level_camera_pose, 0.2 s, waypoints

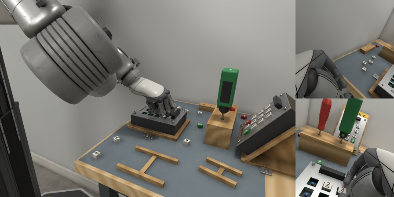R 52 290 591, 27 95 15, 82 -15 -56, 8, tips 17 34 122, 18 69 124, 7 47 79, -11 43 70. L -96 250 819, 32 69 -65, -85 -9 -52, 3, tips 17 -36 122, 18 -65 124, 7 -47 81, -11 -44 71. Base. Camera 1230, 0 36 93, 100 -1 0
R513573398527595515582485444008t500500500i500500500m500500500r500500500 L476563455532569435415491448003t500500500i500500500m500500500r500500500 B500500500

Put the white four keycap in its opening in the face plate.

R512569397526595515583486446008m500500501r500500501 L476563455532569435415491448004t500501500r500500501
